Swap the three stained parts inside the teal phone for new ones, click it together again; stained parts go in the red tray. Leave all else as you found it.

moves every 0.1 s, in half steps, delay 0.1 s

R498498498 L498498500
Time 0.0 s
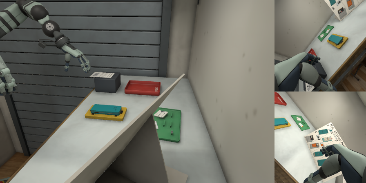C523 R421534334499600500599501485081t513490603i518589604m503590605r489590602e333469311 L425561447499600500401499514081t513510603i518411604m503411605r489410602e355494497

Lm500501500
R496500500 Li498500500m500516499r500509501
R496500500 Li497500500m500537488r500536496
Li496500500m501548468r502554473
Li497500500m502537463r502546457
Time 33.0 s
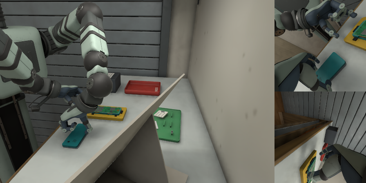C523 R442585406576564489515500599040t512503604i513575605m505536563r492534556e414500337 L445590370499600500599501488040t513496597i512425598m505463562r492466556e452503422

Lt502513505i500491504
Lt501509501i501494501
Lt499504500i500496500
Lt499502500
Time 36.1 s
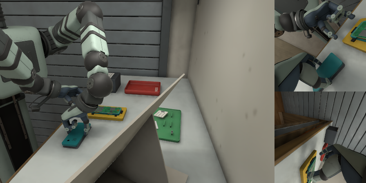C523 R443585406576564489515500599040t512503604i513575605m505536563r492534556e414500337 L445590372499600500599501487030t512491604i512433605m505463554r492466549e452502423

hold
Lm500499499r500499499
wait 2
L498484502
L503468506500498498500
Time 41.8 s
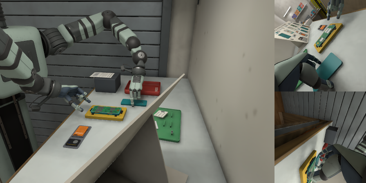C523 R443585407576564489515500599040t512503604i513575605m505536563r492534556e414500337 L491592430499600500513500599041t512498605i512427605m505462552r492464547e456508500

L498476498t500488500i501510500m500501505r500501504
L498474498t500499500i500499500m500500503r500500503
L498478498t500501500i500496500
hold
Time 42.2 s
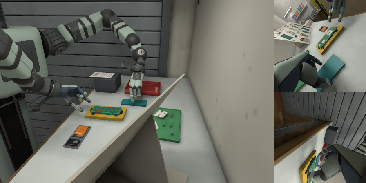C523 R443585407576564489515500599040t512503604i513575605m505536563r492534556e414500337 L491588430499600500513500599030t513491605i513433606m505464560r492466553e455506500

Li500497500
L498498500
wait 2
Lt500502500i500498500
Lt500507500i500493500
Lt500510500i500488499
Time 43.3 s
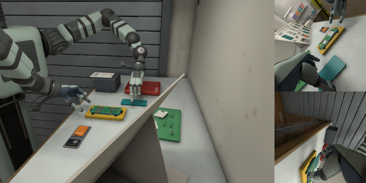C523 R443585407576565489515500599040t512503604i513575605m505536563r492534556e414500337 L491587430499600500513500599054t513505605i513413605m505464562r492466556e455506501

hold
L487494487
L475490475e504502496
L461490456
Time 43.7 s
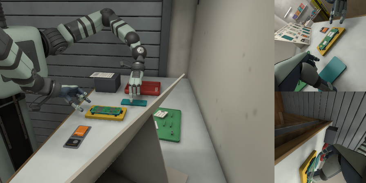C523 R443585407576565489515500599040t512503604i513575605m505536563r492534556e414500337 L490586429499600500513500599060t513510603i513411604m505464562r492466556e455506500

L447494441t500494501i500502500
L436496429t500491500i500505501
L431498423t500488496i500508500
L436502431t500488490i500509496
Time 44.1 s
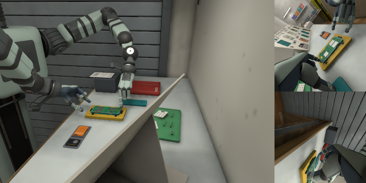C523 R443585407576565489515500599040t512503604i513575605m505536563r492534556e414500337 L479585416499600500513500599052t513504604i513415605m505464562r492466556e457504497

L448504443t500489487i500510491
L466508462t500495493i500510488
L479510478t500497495i500503494
L489508491t500498498i500503495
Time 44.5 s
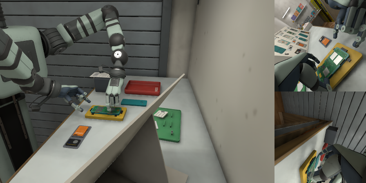C523 R443585407576564489515500599040t512503604i513575605m505536563r492534556e414500337 L470587406499600500513500599033t513492593i513429595m505464562r492466556e460503489

Lt500497499i500501501r500500499
Lt500492498i501508499m500500498r500500498
Lt500500499i500501498m500500501r500501500
Lt500496499i501505497m500500499r500500499
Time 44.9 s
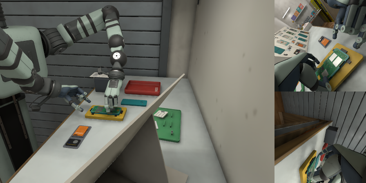C523 R443585407576564489515500599040t512503604i513575605m505536563r492534556e414500337 L469588405499600500513500599026t513487591i513433594m505464561r492466555e460503488

Lt499504500i499497498m500500501r500500501
hold
Lt500503500
Li500499500
hold
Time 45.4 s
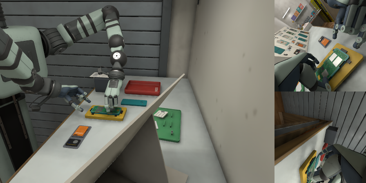C523 R443585407576564489515500599040t512503604i513575605m505536563r492534556e414500337 L470588405499600500513500599030t513490591i513431591m505464562r492466555e460503488

hold
L498504500
L500510502
L500512502
L498510500
L498506500
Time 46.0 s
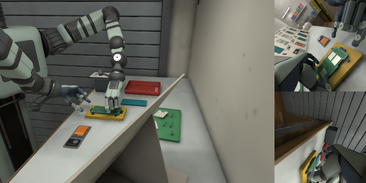C523 R443585407576565489515500599040t512503604i513575605m505536563r492534556e414500337 L470589405499600500513500599030t513490591i513431591m505464562r492466555e461504488

hold
hold
Lt500498500i500502500
Lt500495500i500505500
hold
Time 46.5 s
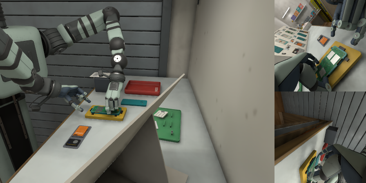C523 R443585407576564489515500599040t512503604i513575605m505536563r492534556e414500337 L470590405499600500513500599029t513489591i513432591m505464562r492466555e461504488

Lt501495500i501505500
Li501504500
Lt500501500i500501500
Lt500499499i500504499m500500499r500500499
Lt500498499m500500497r500500497
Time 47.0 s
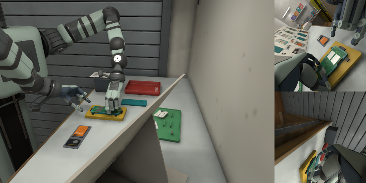C523 R443585407576564489515500599040t512503604i513575605m505536563r492534556e414500337 L470590405499600500513500599024t513486591i514435592m505464562r492466555e461504488

Lt500496499i501505499
Lm500500497
Lm500500497r500500498
Lr500500498
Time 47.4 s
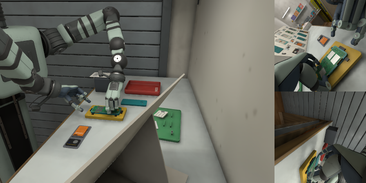C523 R443585407576564489515500599040t512503604i513575605m505536563r492534556e414500337 L470590405499600500513500599024t513486591i514436592m505464559r492466553e461504487

Lm500500497r500500498
hold
L496492500m500500498r500499498
L496486500
L496484498
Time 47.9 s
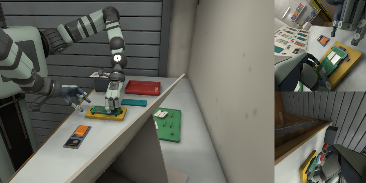C523 R443585407576565489515500599040t512503604i513575605m505536563r492534556e414500337 L470590406499600500513500599023t513485590i514436592m505464555r492466550e461504488

L498484498500500498500t500497499i500504499m500499499r500499499
Lt500497500e500502502
hold
Lt501501501i500497501m500501508r500502506
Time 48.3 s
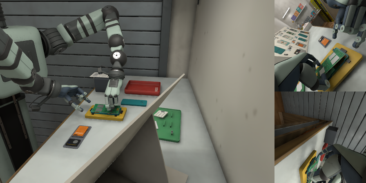C523 R443585407576564489515500599040t512503604i513575605m505536563r492534556e414500337 L470587405500600500513500599016t513481590i514442590m505463554r492464549e460503488

Lm500502507
Lm500501506
Lt500503500i500497500m500499503r500500503
L498498496500504500500t499506500i499494500
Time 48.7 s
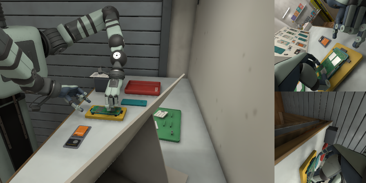C523 R443585407576564489515500599040t512503604i513575605m505536563r492534556e414500337 L470587405500600500513500599018t514482590i514439591m505464561r492467554e460503489

L497500494500508500500t498507500i499494500
L497500492500510500500i499495500
L497500494502510500500t500503500
L497500494502508500500
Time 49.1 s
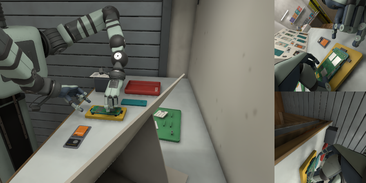C523 R443585407576565489515500599040t512503604i513575605m505536563r492534556e414500337 L470588404500600500519500598028t512489591i513433591m505463563r492466556e461503487

L498500496500506500500
hold
hold
hold
hold
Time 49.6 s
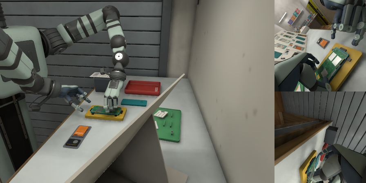C523 R443585407576564489515500599040t512503604i513575605m505536563r492534556e414500337 L470588404500600500522500597029t513489591i513432591m505463563r492466556e461503486

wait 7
L494506499
L492512499
L494514499
L496514498
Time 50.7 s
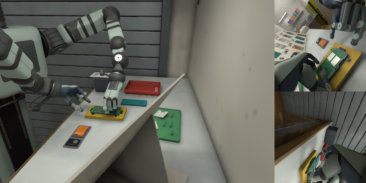C523 R443585407576564489515500599040t512503604i513575605m505536563r492534556e414500337 L469589404500600500522500598029t513489591i513432591m505463563r492466556e462504485

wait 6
Lt500499500
hold
hold
hold
Lt500498500i500502500
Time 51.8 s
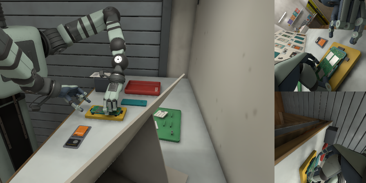C523 R443585407576564489515500599040t512503604i513575605m505536563r492534556e414500337 L469591404500600500522500598029t513489591i513432591m505463563r492466556e462504485

Lt500495500i500505500
L498500498t501495500
Lt501495500i501505500
Lt500499500i500501500
Lt500497499i501503499m500500498r500500498
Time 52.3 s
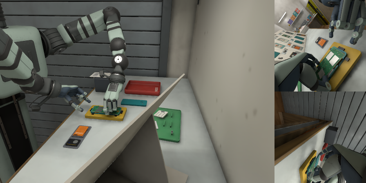C523 R443585407576565489515500599040t512503604i513575605m505536563r492534556e414500337 L469591404500600500522500597025t513487591i513436591m505463563r492466556e462504485

Lm500500497
Lt500495499i500504499r500500497
Lm500500497
Lt500497500m500500497r500500498
Lr500500498
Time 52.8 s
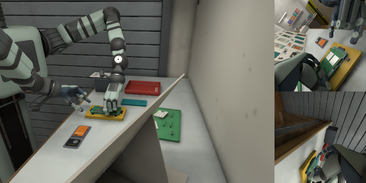C523 R443585407576564489515500599040t512503604i513575605m505536563r492534556e414500337 L469591404500600500522500597024t513486590i513436591m505463559r492466553e462504485

Lm500500497r500500498
hold
Lm500500498r500499498
hold
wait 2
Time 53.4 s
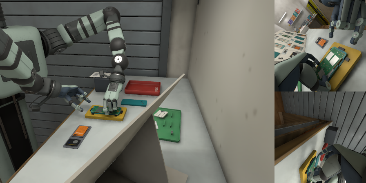C523 R443585407576564489515500599040t512503604i513575605m505536563r492534556e414500337 L469591404500600500522500597024t513486590i513436591m505463555r492466550e462504485

Lm500500499r500499499
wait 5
L498496500
L498490500
L498484500
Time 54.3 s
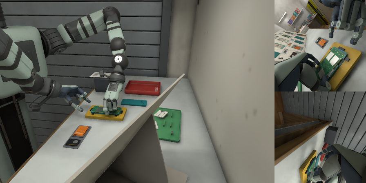C523 R443585407576565489515500599040t512503604i513575605m505536563r492534556e414500337 L469590404500600500522500598024t513486591i513436591m505463554r492464548e462504485

L496482500
hold
L498494498
hold
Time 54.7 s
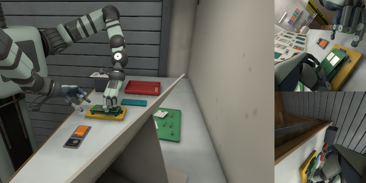C523 R443585407576564489515500599040t512503604i513575605m505536563r492534556e414500337 L469588404500600500522500598024t513486591i513436591m505463554r492464548e461503486

hold
hold
L495492492
L494484481
L493484456500498500500
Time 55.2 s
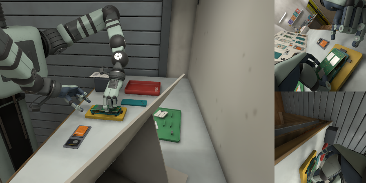C523 R443585407576564489515500599040t512503604i513575605m505536563r492534556e414500337 L469587403500600500522500598024t513486591i513436591m505463554r492464548e461503485

L493490434500496502500
L491496416500496504500
L490498407501494506500
L489498401500494504500e512512410
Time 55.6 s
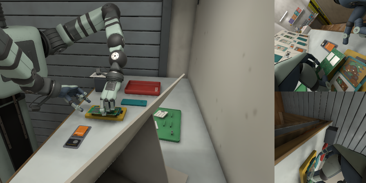C523 R443585407576564489515500599040t512503604i513575605m505536563r492534556e414500337 L468585393499600500520500598024t513486591i513436591m505463554r492464548e463501474

L487498401500494504500e508516411
L488502405500494504500e502518411
L490508409500494504500e499522414
L492520426
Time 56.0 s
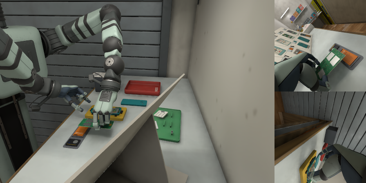C523 R443585406576564489515500599040t512503604i513575605m505536563r492534556e414500337 L466585370494600501516500599024t513486591i513436591m505463554r492464548e465503455

L493530451500498502500
L495530474
L499524492
L500512500
